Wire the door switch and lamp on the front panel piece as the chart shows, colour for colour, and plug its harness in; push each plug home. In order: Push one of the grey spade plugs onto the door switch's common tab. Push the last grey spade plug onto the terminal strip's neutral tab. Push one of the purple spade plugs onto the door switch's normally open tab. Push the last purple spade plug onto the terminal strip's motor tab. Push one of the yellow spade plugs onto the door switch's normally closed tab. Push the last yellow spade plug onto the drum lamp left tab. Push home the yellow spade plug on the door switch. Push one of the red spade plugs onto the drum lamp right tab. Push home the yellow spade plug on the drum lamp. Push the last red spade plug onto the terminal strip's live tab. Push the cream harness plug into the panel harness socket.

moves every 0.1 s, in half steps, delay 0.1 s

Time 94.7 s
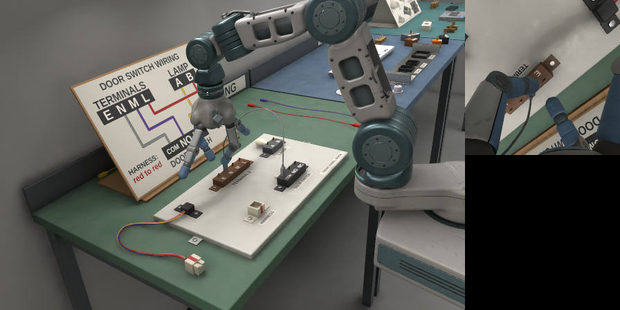C529 R477631490500600500419500559020t500480658i624500638m500520658r376500638e541548461

R479394466
R488382479499498498500
R494376494
R501378502500496500500
R517396516500474500500
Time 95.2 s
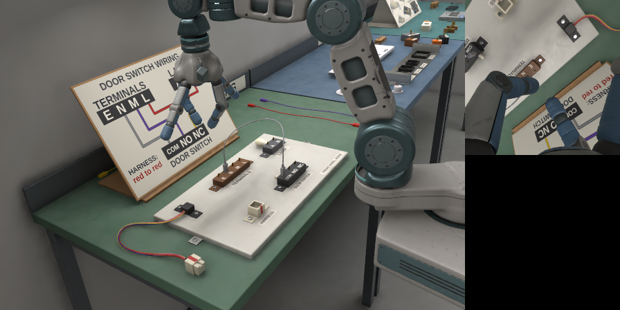C529 R473601483500600500418500558020t500480658i624500638m500520657r376500638e541548459

R534422526499446498500
R547458539499422498500
R556486546499406498500
R572500557499404498500
R585502568500414500500
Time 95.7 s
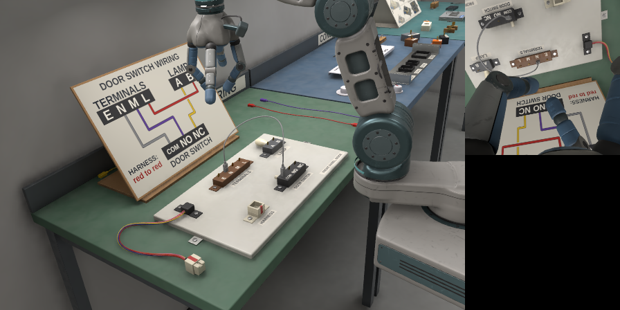C529 R484588492500600500400500499020t500480658i624500638m500520657r376500638e546546465

R595502576500442500500
R599504575500474500500
R601510577499502498500
R601514577501520497500e549496503
R598524576502530499500
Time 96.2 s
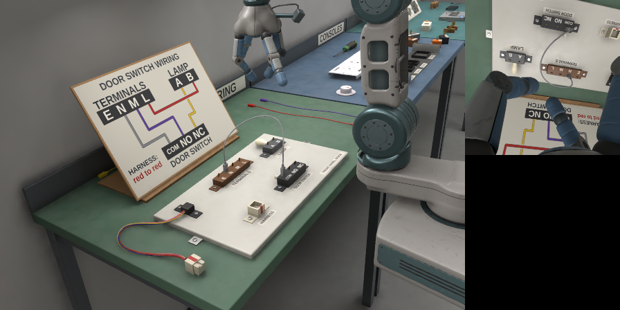C529 R510589512500600499405500469020t500480658i624500638m500520657r376500638e564543470

R594534574502532499500
R595538576499532498500
R596538577499532498500
R597536575500530500500
R596536573500530500500
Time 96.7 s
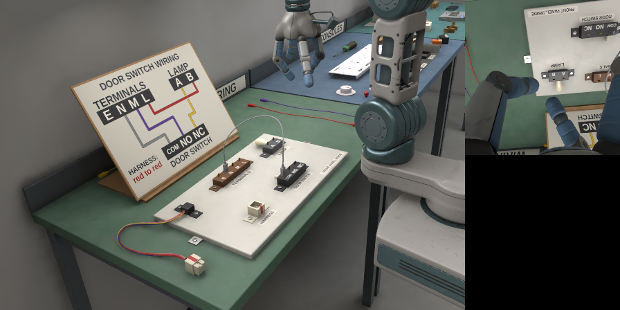C529 R535599532500600499400500497020t500480658i624500638m500520657r376500638e574542473

R597536575500532500500
R595536576502532499500
R597538575502530499500
R596538573502524499500
R594538574502496499500
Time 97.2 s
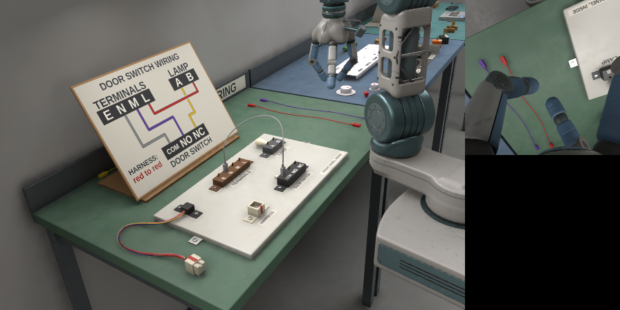C529 R561609552500600499403500525020t500480658i624500638m500520657r376500638e580542482

R590536572502464499500
R581532563502432499500
R567528553500410500500
R556524546501398502500
R551528542503398501500
